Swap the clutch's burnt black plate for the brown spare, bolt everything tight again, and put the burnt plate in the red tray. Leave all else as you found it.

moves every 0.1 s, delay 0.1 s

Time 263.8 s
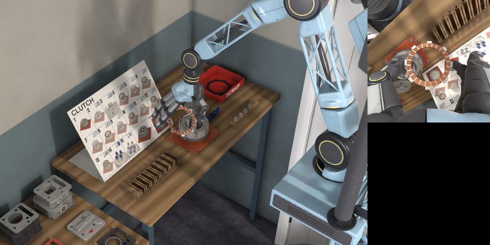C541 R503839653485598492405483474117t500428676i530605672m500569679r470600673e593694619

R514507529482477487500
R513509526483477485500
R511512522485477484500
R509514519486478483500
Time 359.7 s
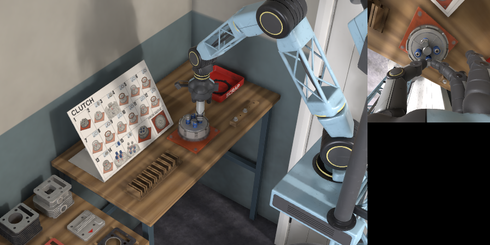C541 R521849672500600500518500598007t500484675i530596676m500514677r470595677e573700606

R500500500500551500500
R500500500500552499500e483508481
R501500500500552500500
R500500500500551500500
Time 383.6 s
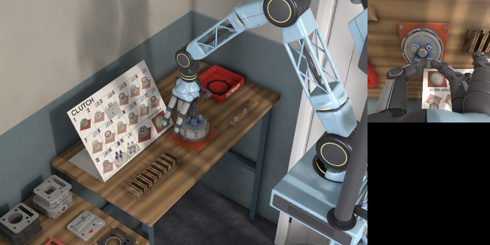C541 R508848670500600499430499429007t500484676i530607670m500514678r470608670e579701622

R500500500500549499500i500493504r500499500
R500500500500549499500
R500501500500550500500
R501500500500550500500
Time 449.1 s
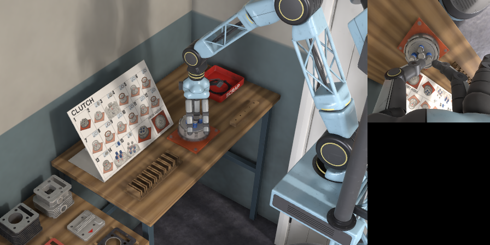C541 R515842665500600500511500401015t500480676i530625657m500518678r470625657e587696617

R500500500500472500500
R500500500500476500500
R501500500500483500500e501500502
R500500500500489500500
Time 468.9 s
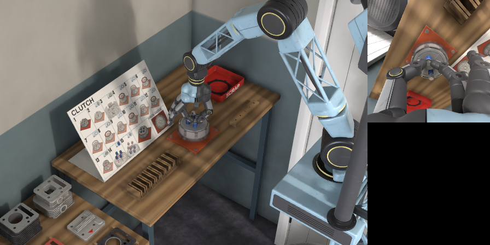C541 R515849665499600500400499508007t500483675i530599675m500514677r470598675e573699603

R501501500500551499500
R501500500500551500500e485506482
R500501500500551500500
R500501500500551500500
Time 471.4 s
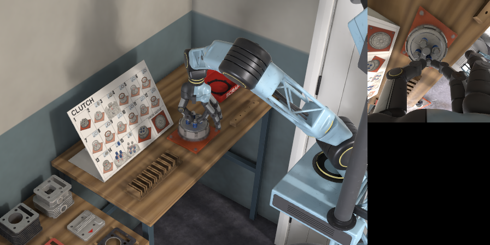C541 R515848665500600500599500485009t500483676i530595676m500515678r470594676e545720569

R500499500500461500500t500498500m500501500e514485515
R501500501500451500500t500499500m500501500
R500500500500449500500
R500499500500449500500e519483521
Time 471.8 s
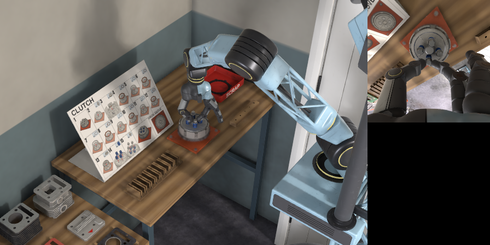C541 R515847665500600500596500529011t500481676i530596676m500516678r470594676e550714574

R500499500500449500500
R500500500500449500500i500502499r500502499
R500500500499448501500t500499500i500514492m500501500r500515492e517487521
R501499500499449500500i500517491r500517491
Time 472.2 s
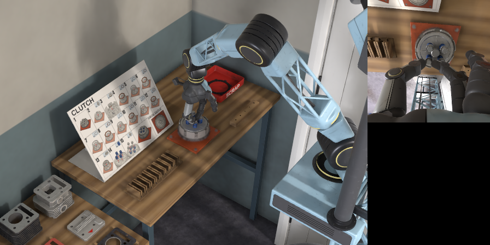C541 R515847665501600501552499585011t500481676i530596675m500516678r470595676e558708583

R501499500500449500500i500516490m500502500r500517490
R500499500500449500500t500499500i500514491r500515490
R500500500500449500500i500512491r500513490
R500500501500449500500i500510492r500510492
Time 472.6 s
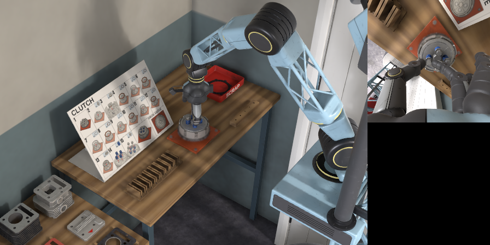C541 R515847665500600500482500598014t500480676i530614665m500518678r470614666e564703591

R500500500500449500500r500506495e513493517
R500500500500449501500i500504497
R500500500499449500500i500505496
R501500500500449500500i500504496e511496515
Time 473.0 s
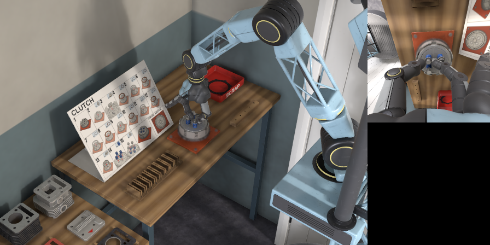C541 R515847665500600501421500561015t500480676i530621660m500518678r470624657e570700598

R501499500500449500500i500501499
R501500499500449500500
R500500501500450500500i500503497
R500500501500450500500i500503497
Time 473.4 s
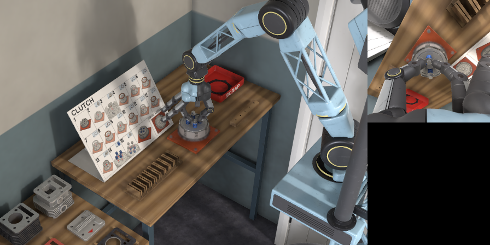C541 R516847664500600500400500493015t500480676i530623659m500518678r470624657e575699604

R500499500500451500500e509498512
R500500499500451500500
R500500500500451500500
R500500500500451500500
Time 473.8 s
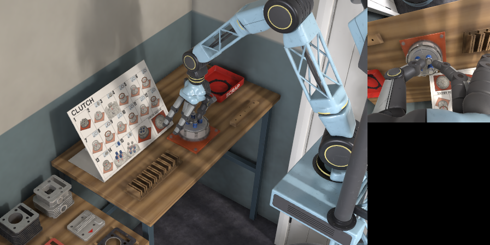C541 R515847665500600501428500430015t500480676i530623659m500518678r470624657e579698610

R500500501500451500500
R500500500500451500500
R500501500500451500500e507501512
R500501500500452500500
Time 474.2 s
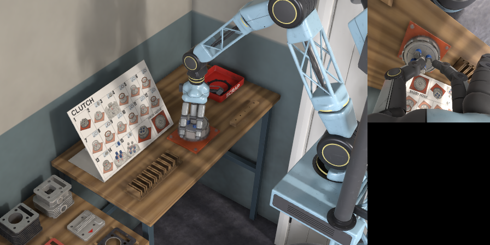C541 R515847665500600500490500401014t500480676i530623659m500518678r470624657e583697616

R500503500500467500500
R500505501500485500500
hold
R500502499
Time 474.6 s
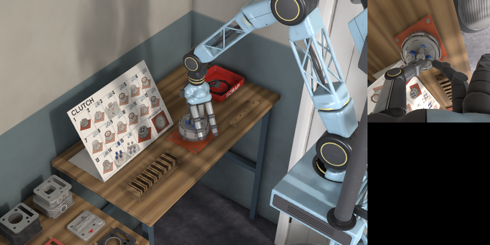C541 R515848665500600500536500407014t500480676i530622659m500518678r470624657e584698619

hold
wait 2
R500500501t500502500i500502498m500498500
Rt500504500m500496500
hold
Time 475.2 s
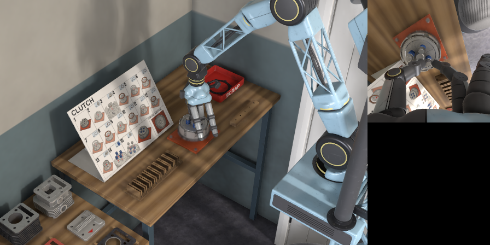C541 R515849665500600500537500407014t500480676i530622659m500518678r470624657e584698619

Rt500504500m500501500
Rt500501500m500498499
R500500500499504500500t500504498i500501499m500492497r500497503
R500500500499520500500t500504498i500498502m500490497r500493506
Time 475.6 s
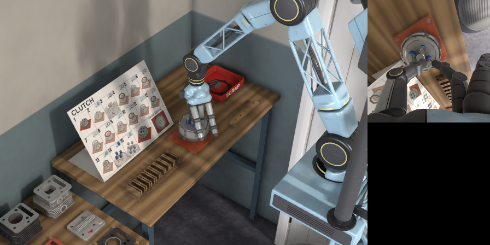C541 R515849665500600500536500407010t500483676i530621660m500517678r470624657e584698619

R500500500500537500500t500506498i500496504m500490497r500493506
R500500500500547500500t500506497i500495504m500489496r500493506
R500500500500549500500t500507497i500494505m500488496r500492506e489500484
R500501500500549500500t500508497i500495504r500492506
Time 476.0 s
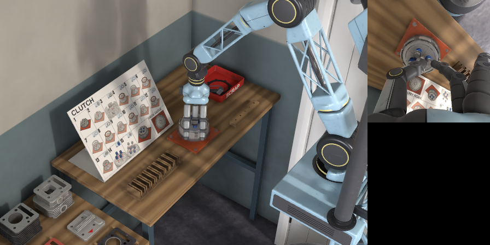C541 R515849665500600500485500401008t500483675i530616665m500515677r470617664e582698617

R500500500500549500500t500509497i500496503m500486495
R500500500500549500500i500496503r500494504
R501501500500550499500
R500501500500551499500i500497502r500496502
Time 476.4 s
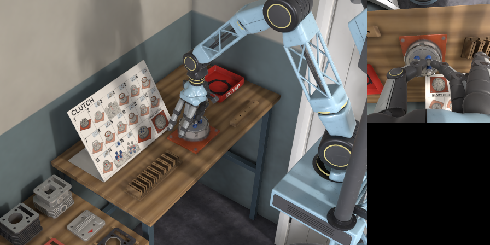C541 R515849665500600500425500433007t500484675i530611668m500514678r470609670e578698611

R500501500500551500500r500496502e488503483
R500501500500551500500i500498501r500496502
R500501500500551500500r500494503
R500501500500551499500i500498501r500494503
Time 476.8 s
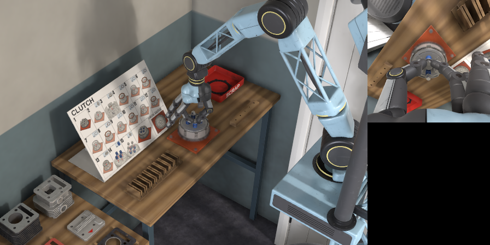C541 R515849665500600500400500500007t500484676i530608670m500514678r470604672e574699605

R500501500500551499500i500496502m500487495
R500501500500551500500r500495502e485506481
R500501500500552500500i500496502
R500501500500552500500t500509496i500496502m500488495r500496502
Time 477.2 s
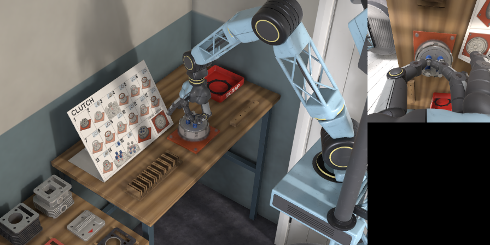C541 R515849665499600500425499566007t500484676i530604672m500514678r470598675e569701598

R500501500500551499500i500495502
R500501500500551500500
R500501500500551500500i500496502r500499500e483511480
R500501500500551500500i500496502
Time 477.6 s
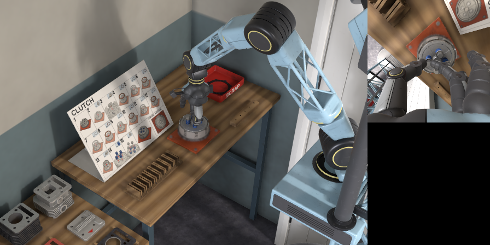C541 R515849665500600500488500599007t500483676i530598675m500514677r470595677e563704591

R500501500499551499500
R500501500499551500500
R500501500500551500500e481515479
R500501500500551500500
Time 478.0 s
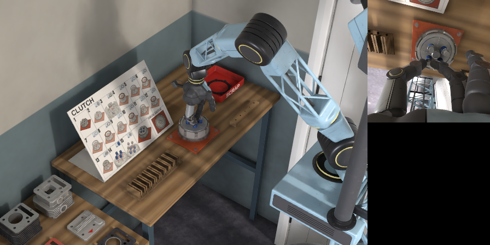C541 R515848665500600500557500582007t500484676i530595676m500513677r470594676e556709583

R500502500500552500500
R500501500499552500500
R500501500500551500500e479522479
R500502500500549500500
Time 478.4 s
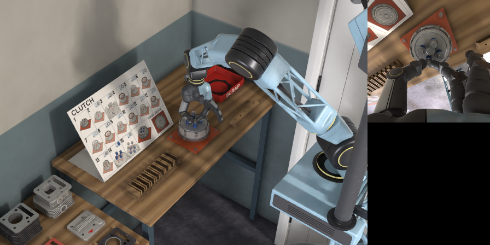C541 R515848665500600500597500523007t500484675i530595676m500514677r470594676e549715574

R500501500500533500500
R500501500499514500500
hold
hold
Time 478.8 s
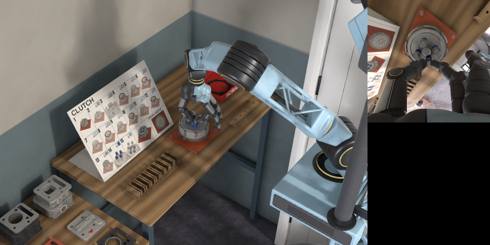C541 R515848665500600500599500484007t500484675i530595676m500514677r470594676e544721569

R500500500t500507497m500490496
R500498500t500503499m500496499
R500497500t500499500m500501500
R501495500500496500500
R501496500500480500500t500499500m500500499
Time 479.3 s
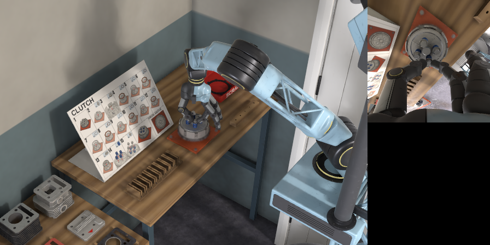C541 R515848665500600499599500485008t500484675i530595676m500515678r470594676e544721569

R500498500500461500500t500498500m500501500
R500500501500451500500i500510495r500510495e518482518
R500500500500448500500t500498500i500515492r500515492
R500500500500448500500i500515492m500501500r500514492
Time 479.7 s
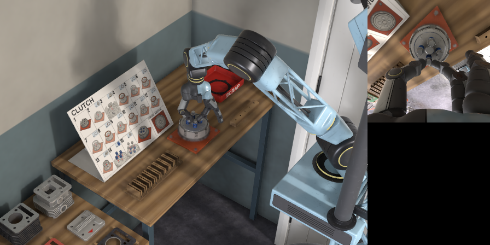C541 R515847665500600500596500529011t500482676i530596676m500516678r470596676e549715574

R500499501500449501500t500499500i500510493m500501500r500511494e518483520
R500499500500449501500i500507495r500508495
R500499499500449500500i500509493m500501500r500510493
R501499500500449500500t500499500i500510492r500510493
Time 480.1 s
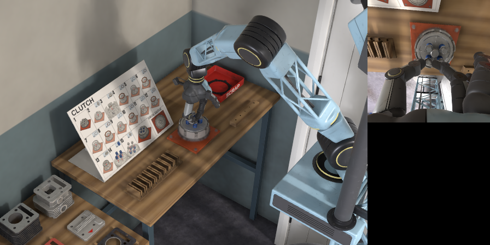C541 R515847665500600500552500586013t500481676i530612667m500517678r470612667e557709582

R501500501500449500500i500509493r500509493
R500500500500449501500i500506495r500506495e515490518
R500500500500449500500i500504497r500503497
R500499500500449500500r500502498
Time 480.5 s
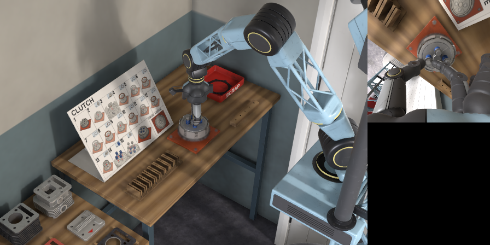C541 R515847665500600500482500598014t500480676i530623659m500518678r470622659e563704590

R501500500500449500500i500501499
R501500500500449500500r500501499
R500500500500449500500
R500500500500449500500e511496515
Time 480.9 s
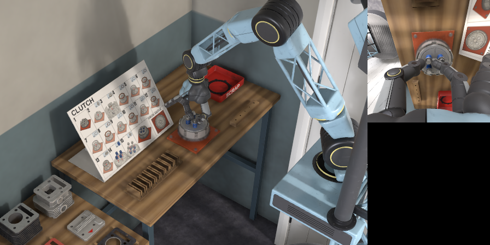C541 R515847665500600501421500561014t500480676i530624658m500518678r470624657e569701597

R500499500499449500500
R500500500499449500500
R500500501500450500500
R500500500500451501500
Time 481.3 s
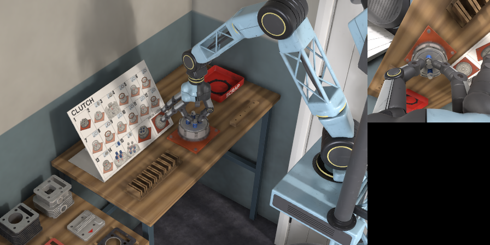C541 R515847665500600500400500493014t500480676i530624657m500518678r470624657e574699604

R500499499500451501500e510498512
R501500500500451500500
R500500500500451500500
R500500501500451500500
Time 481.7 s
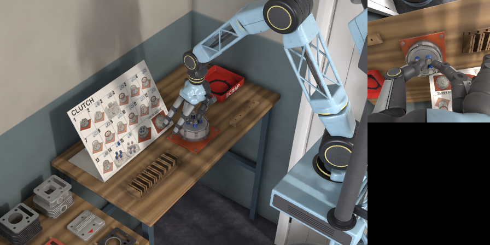C541 R515847665500600500428500430014t500480675i530624657m500518678r470624657e578698609

R500500501500451500500
R500501500500451500500
R500501500500451500500
R501501500500452500500e506500511
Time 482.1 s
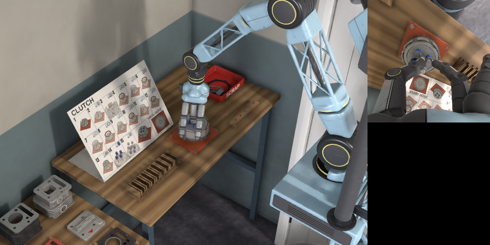C541 R515847665500600500490500401014t500480675i530624657m500518678r470624657e582698615

R500503500500467500500
R499505499500485500500
R500504500
hold
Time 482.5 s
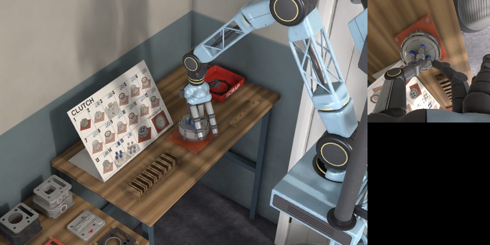C541 R515849665500600500537500407014t500480675i530624657m500518678r470624657e584698619

hold
hold
R500501500
Rt500504500m500496500
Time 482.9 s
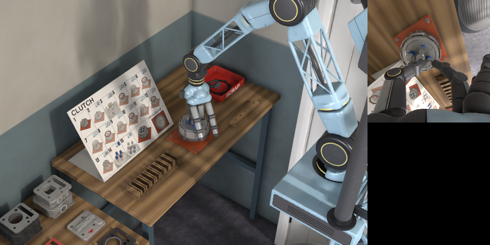C541 R515849665500600500537500407014t500480675i530624657m500518678r470624657e584698619

hold
hold
Rt500499500m500499500
R500500500500504500500t500504498i500497502m500493497r500498502
R500500500500520500500i500495504r500495504
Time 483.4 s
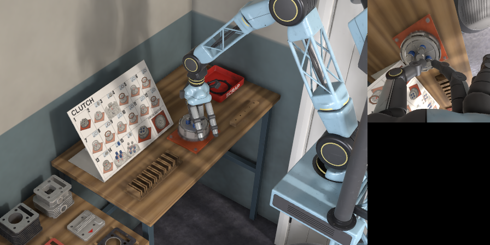C541 R515849665500600500537500407011t500482676i530624657m500516678r470624657e583698619

R500500500500537500500t500505498i500494505m500492497r500495505
R500500500500547500500t500505499r500494505
R500500500500550500500t500506498i500496504m500492497r500494505
R500500500500550500500i500495504m500491497r500496503e489501484
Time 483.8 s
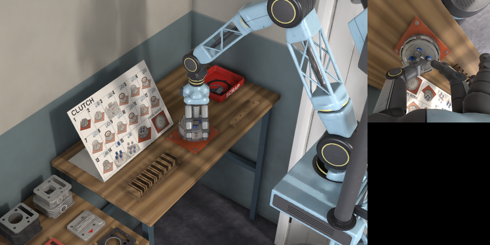C541 R515849665500600500494500400009t500483675i530619662m500515677r470620661e581698616

R500500500500549500500t500507497i500494504m500490496r500496503
R500500500500549500500i500497502m500489496r500496503
R501501500500549500500t500508497i500496503m500488495r500495503
R501501500500550500500i500496503m500487495
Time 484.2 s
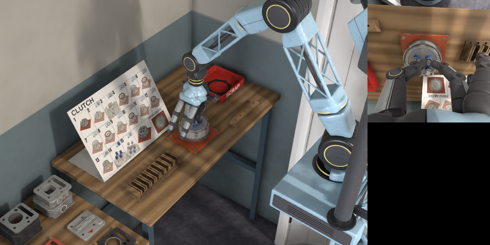C541 R515849665500600500431500427007t500484675i530613666m500514677r470615665e577699610

R501501500500550500500t500509497i500495503m500486495r500496502
R501501500500551500500t500510496m500485494r500496503e487504483
R500501499500551500500t500511496i500497502m500484493r500496503
R500501499500552500500i500497502m500482493r500496503
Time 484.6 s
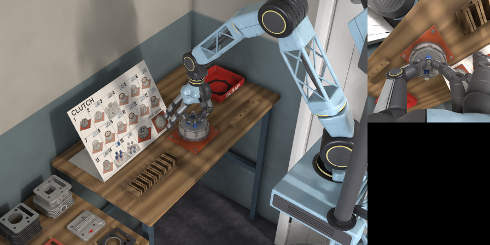C541 R515849665500600500401500490007t500484675i530609669m500514677r470609668e573699604

R500501500499552500500t500512495i500496502m500482492r500496502
R500501500499551500500t500513495i500496502m500481492r500497502e485507482
R500501500500551499500t500514494i500496502m500480491r500497502
R500502499500552499500i500497502m500479491r500496502
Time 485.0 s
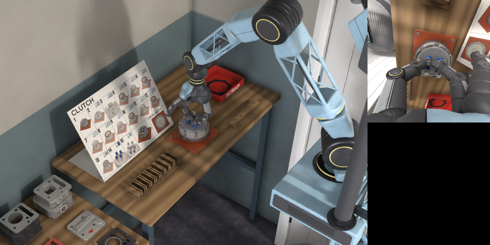C541 R515849665499600500419499559006t500484675i530604671m500513677r470605671e568701598

R500502499500552499500t500515494i500496502m500478490r500497501
R500501499499551500500t500516493i500496502m500477489r500497501
R499502499500550500500t500517493i500496502m500476489r500497502
R499502500500535500500t500517492i500496502m500475488r500496502e486509485
